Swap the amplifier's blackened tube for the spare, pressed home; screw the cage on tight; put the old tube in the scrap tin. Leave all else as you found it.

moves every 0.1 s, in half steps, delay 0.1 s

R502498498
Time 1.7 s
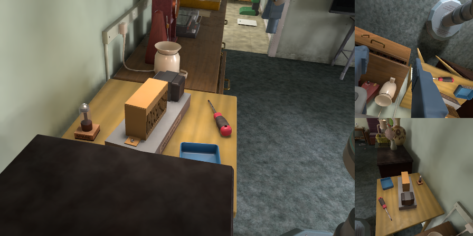C533 R581576497500600500493500400090e628447442

B503502504
B510506516
B521512531
B531518546
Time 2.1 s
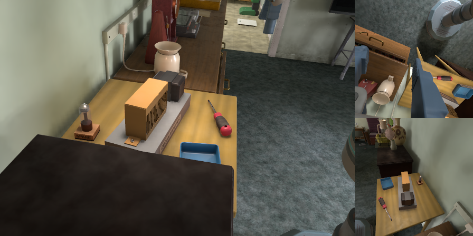C533 R579576495499600500495500400090e625447440

B538524558
B543528567
B546530572
B547530574
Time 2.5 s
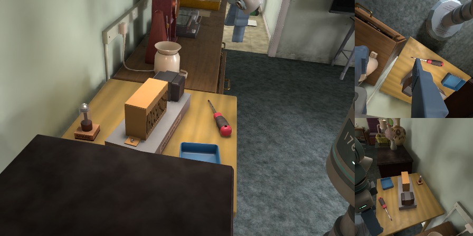C533 R543576465500600500514500401090e603447424

B545529571
B541526564
B535522554
B527517541
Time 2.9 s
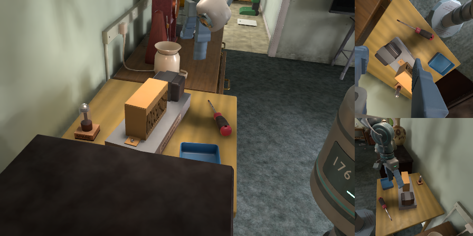C533 R514576427500600500533500406090e580447398

B517510526
hold
hold
R504498502500500500500 B500500500
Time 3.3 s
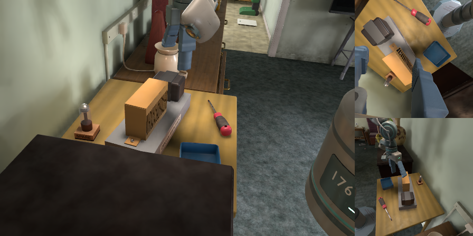C533 R506576414500600500539501408090e572447386

E509507
E533525
E566550
E600575
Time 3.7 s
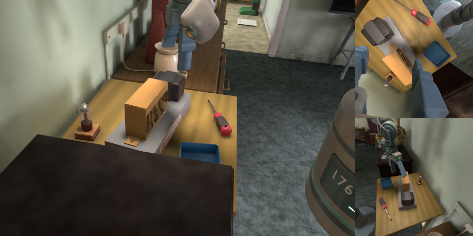C533 R506576413500600501539501408090e572448385

E624594
E634601
E628597
E607581
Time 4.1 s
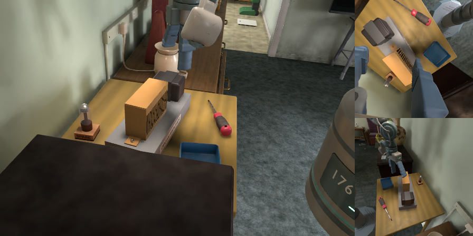C533 R506576413500600501539500408090e572448386

E573555
hold
hold
hold
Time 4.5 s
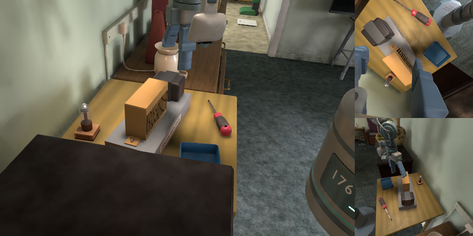C533 R506576413500600500539500408090e572448386

hold
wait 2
R503498499500502500460
R506504500500508500460
R514510504500518500460
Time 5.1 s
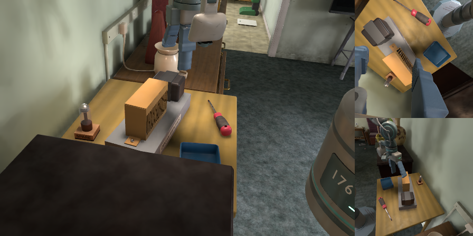C533 R506576413500600500539500408090e572448386

R524524510500536500460
R533534514500554500478
R539546516500568500500
R546552519500576500500
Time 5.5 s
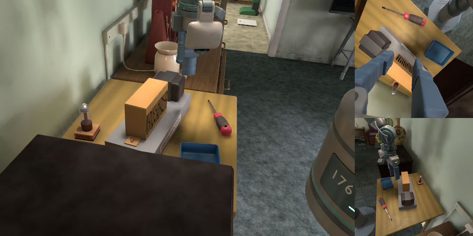C533 R510581416500600500515500401047e571449388

R548556519500580500500
R547554520502582502500
R547554520502582501500
R547554520500582500500
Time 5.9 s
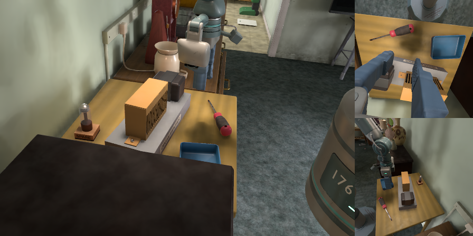C533 R519593420500600500458500409047e569452393

R547556519500582500500
R547554519500580500500
R543548517502572501500
R536540514502560501500
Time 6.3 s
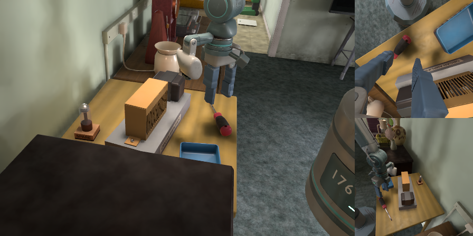C533 R529605424500600499414500449047e567457401

R527528509503544499500
R517516505501528498500
R510506502500514500500
hold
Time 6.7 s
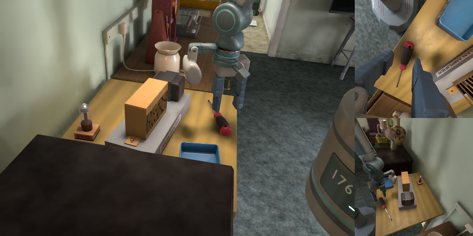C533 R534612427500600500402500481047e565460405

hold
hold
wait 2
R504496499
R504494499
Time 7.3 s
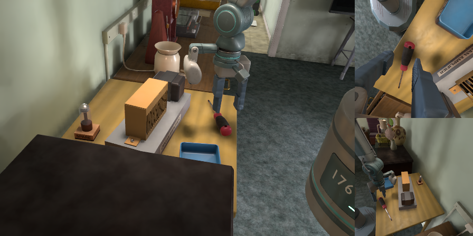C533 R535613427500600500401500483047e565461406

hold
hold
hold
R502508500
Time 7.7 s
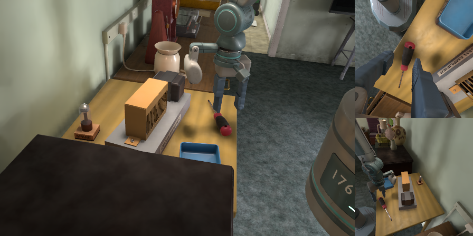C533 R535612427500600500401500483047e566460406

R502518500
R502534500
R504548501500498500500
R504552501
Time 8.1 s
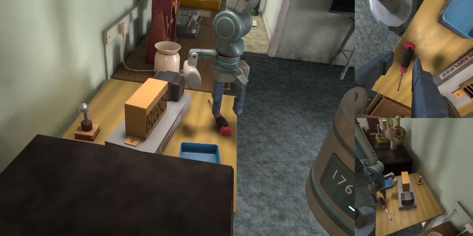C533 R535618427500600500401500483047e563463407

R506548501
R506536501
R506524499
R506512499
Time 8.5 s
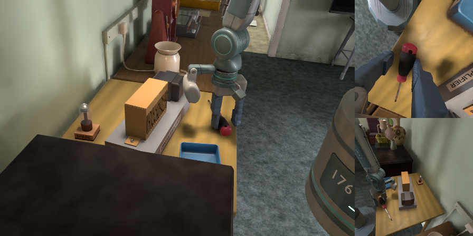C533 R535628428500600500402500482047e558471412

R506504499
hold
hold
R502498500500500500481
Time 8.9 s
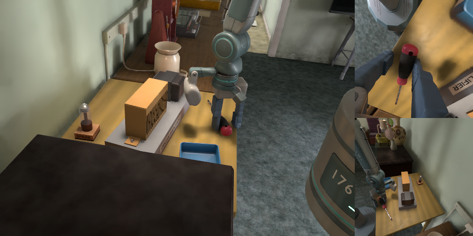C533 R536629428500600500402500482047e558473413

hold
hold
R502498498
hold
hold
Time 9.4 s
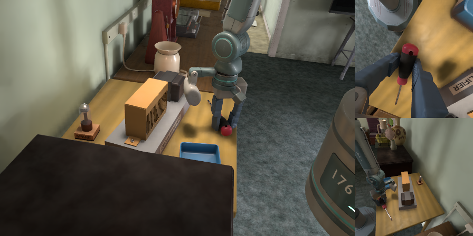C533 R536629428500600500402500482033e558473413

R500498498500500500494
hold
hold
hold
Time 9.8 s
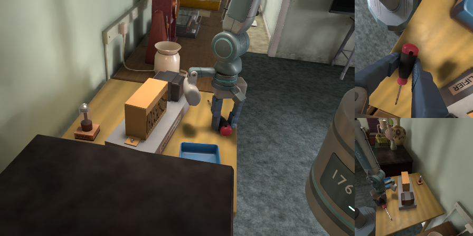C533 R536629428500600500402500483032e557473413

R502492498
R502484498
R503470496500498500500
R501454494498494500500
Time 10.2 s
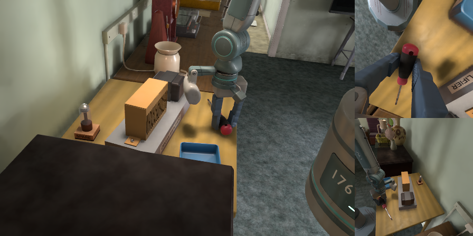C533 R536628428500600499402500482032e558472412

R499436486492488499500
R497420475486482497500
R495406466481474494500
R494398459477468492500
